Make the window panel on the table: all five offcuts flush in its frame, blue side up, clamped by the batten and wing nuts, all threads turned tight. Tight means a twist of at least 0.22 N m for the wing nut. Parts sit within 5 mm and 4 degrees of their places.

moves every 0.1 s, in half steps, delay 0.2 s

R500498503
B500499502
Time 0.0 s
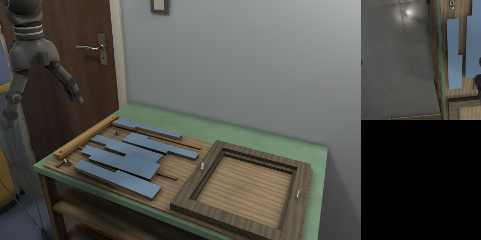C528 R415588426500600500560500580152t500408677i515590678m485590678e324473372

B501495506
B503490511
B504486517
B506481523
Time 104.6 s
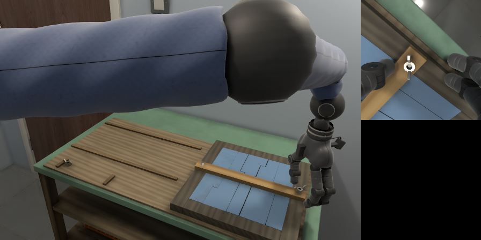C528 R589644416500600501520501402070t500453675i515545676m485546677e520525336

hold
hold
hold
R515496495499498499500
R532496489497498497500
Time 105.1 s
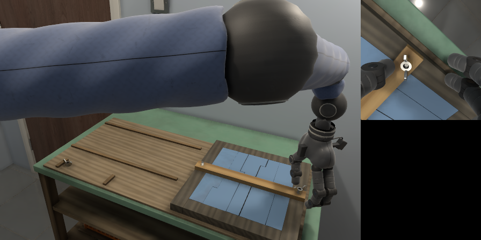C528 R589644415500600501521501402070t500453675i515545676m485546677e520524335

R530496479
R522496468
R509496459
R494496456t500502500
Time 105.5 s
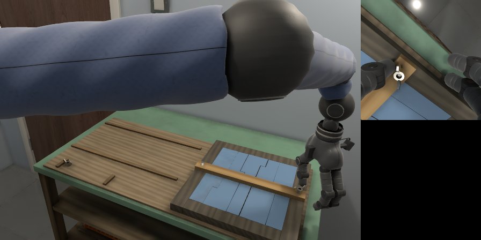C528 R594644413500600499521499402071t500452675i515545676m485546677e520525338

R476496464t500503500
R464496474t500504500e496498466
R457498490
R455498504
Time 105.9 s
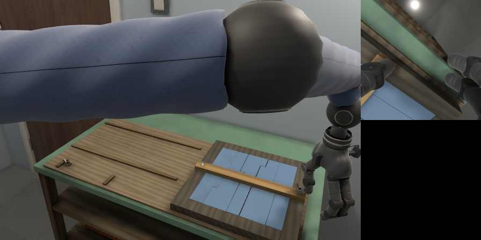C528 R594644405501600500521499402072t500451675i515545676m485546677e520525329

R461496521
R471496533
R487498543t500497500
R503498544
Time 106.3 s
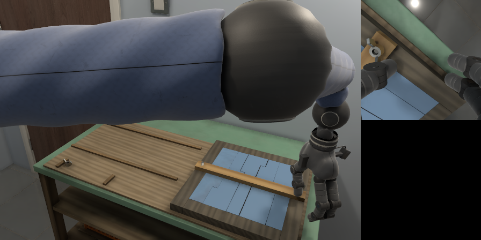C528 R586644405501600499521499402067t500456675i515545676m485546677e519524324

R518496536t500496500
R529496525t500496500
R538496509t500496500
R539496493
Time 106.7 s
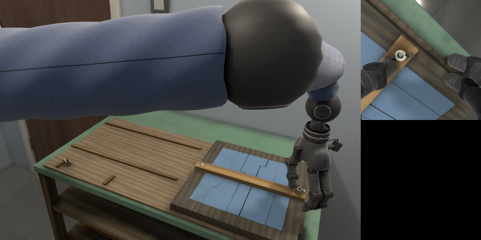C528 R586644413501600499521499402068t500455675i515545676m485546677e520524333

R532496478
R522496465
R507496457t500502500
R492496456t500503500
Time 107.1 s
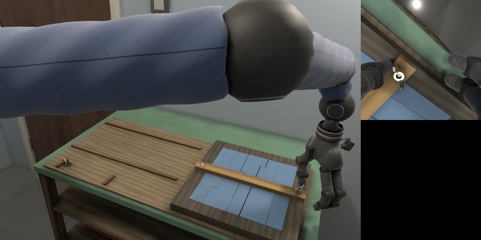C528 R594644413500600499522499402073t500449675i515545676m485546677e520525338

R475496465t500504500e496498466
R462496476t500505500
R456496491t500505500
R456496506
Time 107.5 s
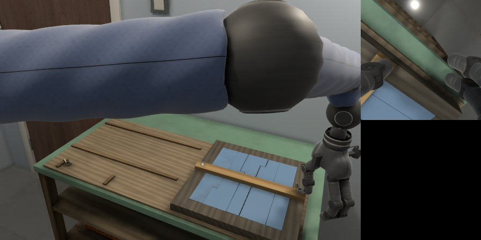C528 R594645404501600500521499402073t500450675i515545676m485546677e520524330

R461496524
R473498535t500499500
R489498541t500497500
R504498542t500496500
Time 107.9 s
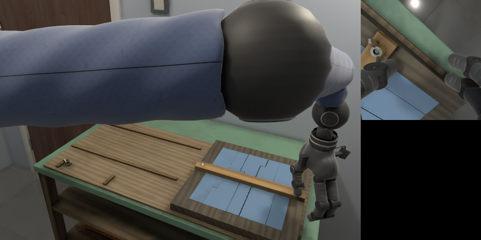C528 R586644405501600500521499402066t500457675i515545676m485546677e519524325

R520496535t500495500
R532496524t500495500
R537496507
R538496492
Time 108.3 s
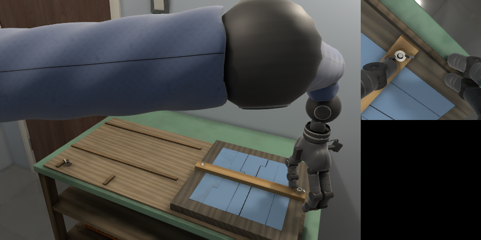C528 R586645413501600499521499402068t500455675i515545676m485546677e520524333

R532496475
R520496464
R504496457t500502501
R490496458t500503501e498500470
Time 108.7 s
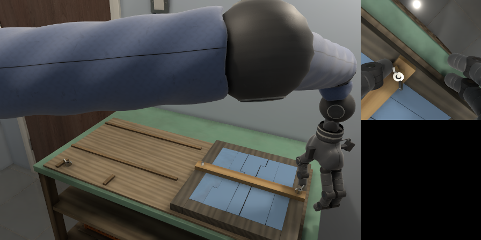C528 R595645413500600499522499402073t500450675i515545676m485546677e520525338

R475496465t500505500e496498466
R461496477t500505500
R454498493t500505500
R456496508t500502500
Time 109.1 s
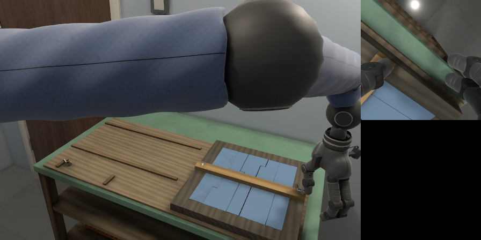C528 R594645404501600500521499402072t500451676i515545676m485546677e520524330

R463496525
R474498536
R490498543t500497500
R504496542t500496500
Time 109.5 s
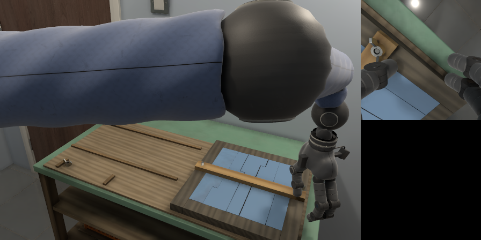C528 R586645405501600500521499402066t500457675i515545676m485546677e519524325

R521496533t500495500
R532498522
R538496506t500496500
R539496490
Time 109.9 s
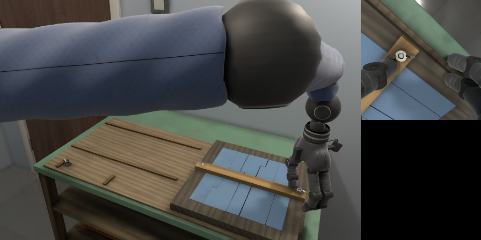C528 R587645414501600499521499402068t500455675i515545676m485546677e520524333

R530496474
R519496463t500502500
R501496458
R487496458t500504500e498498470
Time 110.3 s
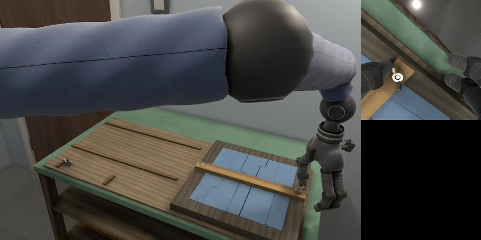C528 R595645412500600499522499402074t500449675i515545676m485546677e520525338

R473496467t500505500
R463496479
R455496496t500504499
R455496510
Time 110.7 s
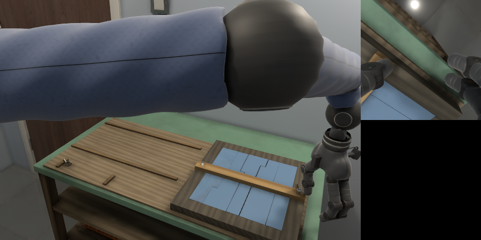C528 R594645404501600500521499402072t500451675i515545676m485546677e520524329

R466496528
R480498533t500498500
R491496524t500497501
R496496510t500496501
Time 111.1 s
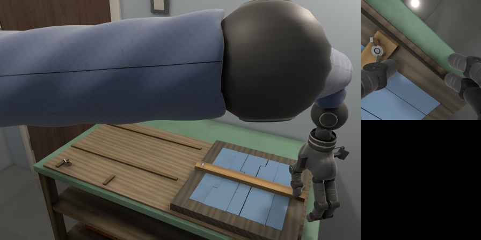C528 R585645406501600500521499402066t500457674i515545676m485546677e519524325

Rt500495501
hold
Rt500495501
R496492499
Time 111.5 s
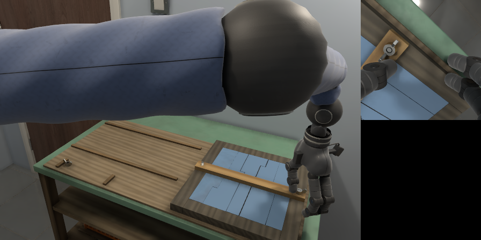C528 R585645408501600499521499402067t500456675i515545676m485546677e519524327

R494486497t500495501
R496480496t500497500
R497476500t500500499
R499476507500504500500t500502500
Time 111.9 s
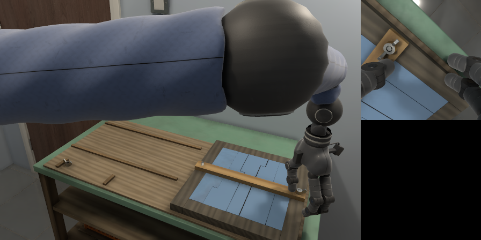C528 R584644408501600499521499402071t500451676i515545676m485546677e519523327

R501478517500510500500t500506495i500496494m500496494
R502486521500522500500t500510490i500488484m500488483
R504494523500532500500t500512484i500489485m500489484
R505498524500536500500t500511488i500490490m500490490
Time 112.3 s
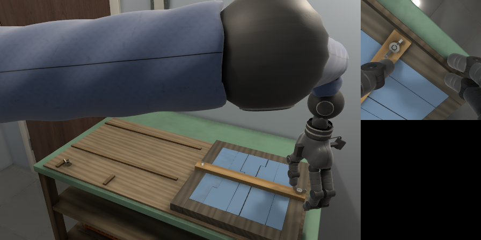C528 R585640410501600500518500402068t500453675i515544675m485544676e519522327

R505496527500538500500i500491497m500490497
R504496525500540500500i500494500m500494500
R504496525500540500500t500503500i500495500m500495500e504512534
R504500523500538497500t500505500i500495500m500496500e504510534
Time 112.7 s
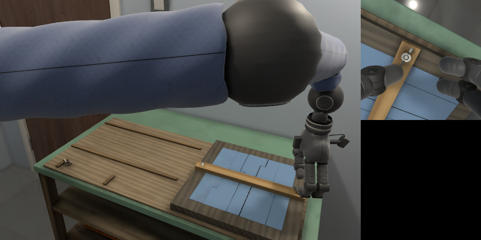C528 R586639415500600500491500400039t500468659i515530660m485530660e520523333

R502508521500534497500t500507500
R500512511500524500500t500505498i500497498m500497498
R499514504500514500500t500502500i500499500m500499500
R499508501t500502499i500496499m500496499
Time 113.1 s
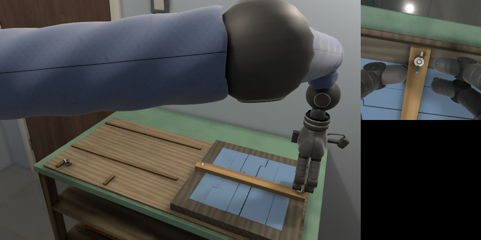C528 R588641421501600499463500407028t500473659i515523660m485524660e520525338

R497500500t500508496i500492497m500492497
Rt500501500i500499500m500499500
Ri500504501m500503501
R497498500500502500500i500505502m500505502
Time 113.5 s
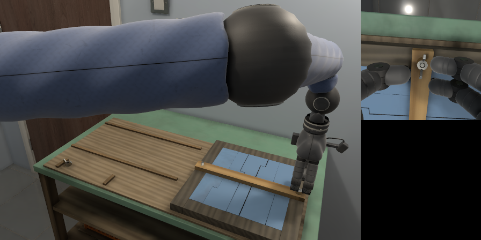C528 R588643421501600499457500410020t500477657i515519659m485520659e521527339

R497506500500506500500
R496516502500512500500
R496520502503512500500
R497520500503512500500
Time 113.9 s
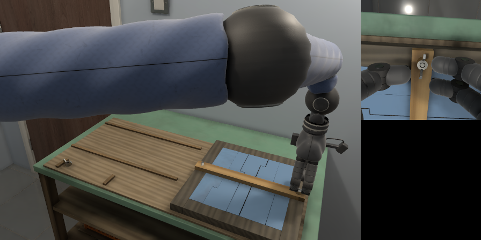C528 R588644421500600499455500410023t500476658i515522660m485522660e521527340

R499516499
R497512500
R497506500
hold
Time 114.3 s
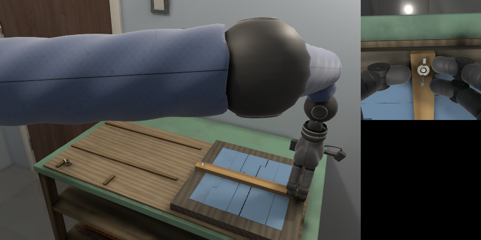C528 R588649421500600501449501414023t500476658i515522660m485522660e521531339

hold
Rt500506500i500495500m500495500
hold
hold
Rt500503500i500495500m500495500
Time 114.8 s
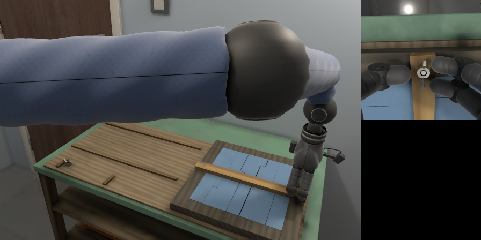C528 R588650421500600501448501414022t500477658i515521660m485522660e521531339

Ri500495500m500496500
Rt500503500m500495500
Rt500503500i500501500m500495500
Rt500504500i500501500m500501500
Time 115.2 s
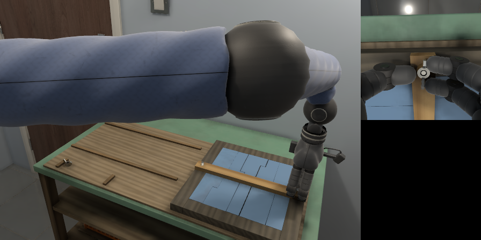C528 R588650421500600501448501414010t500483658i515515660m485516660e521531339

R497496500t500501499i500497499m500498499
Rt500507495i500491496m500493496
Rt500512491i500487493m500487493
Rt500514491i500487493m500486492
Rt500515491i500487493m500486493
hold
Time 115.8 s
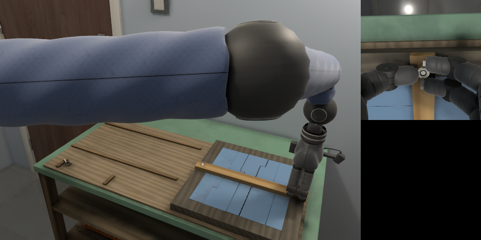C528 R588650421500600501449501414005t500486658i515513659m485513660e521531339

hold
R499496499500540500500i500487493
R499496499499580501500
R500496497499596501500e502520510
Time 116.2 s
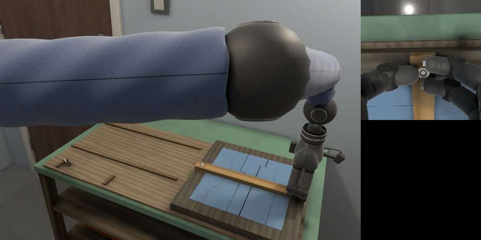C528 R588650421500600501449501414004t500486658i515513659m485512660e521531339

R499496499499596501500
R497496497499594501500
R497496497499594501500
R497496497500594500500
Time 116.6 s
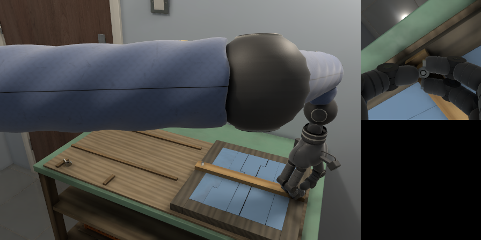C528 R588650421501600501407501464004t500486658i515513660m485512660e521535338

R496496496500596500500
R496496496500594503500e502516510
R494496497500594503500
R494496497501596501500
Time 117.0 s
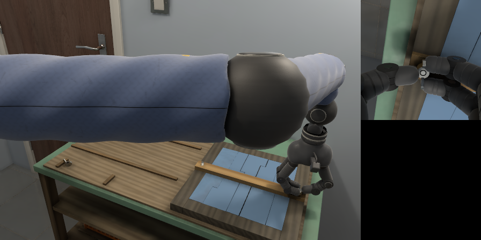C528 R588650420501600500406501534004t500486658i515513660m485512660e522540336

R494496497501594501500
R494496497501594501500
R493496499500594500500
R493496499501594501500e503514506
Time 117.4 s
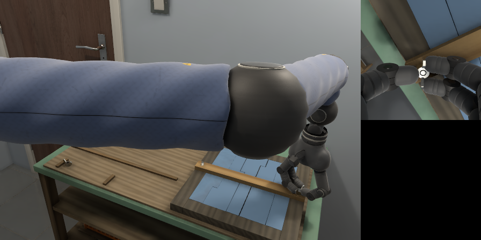C528 R588650420501600500452500588004t500486658i515512660m485512660e522543335

R492496500501594501500
R492496500501596501500m500485491
R493496502503590500500
R494496500501556499500i500491495m500481489
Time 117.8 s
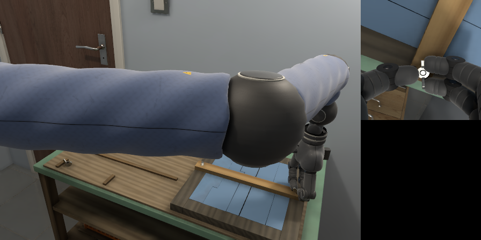C528 R588650420501600500520500598004t500486658i515511659m485515661e522545335

R496498499500522500500
Ri500494497m500478488
hold
Rt500512493i500496498m500483492
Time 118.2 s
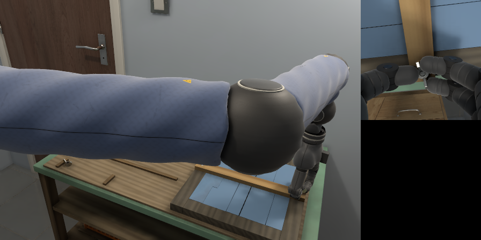C528 R587650420501600500559500581004t500486658i515508658m485518661e521548335

Rt500504498i500498499m500494498e500496506
Rt500499500i500501500m500501500
Rt500498500i500502500m500502500
Rt500496500i500504500m500503499
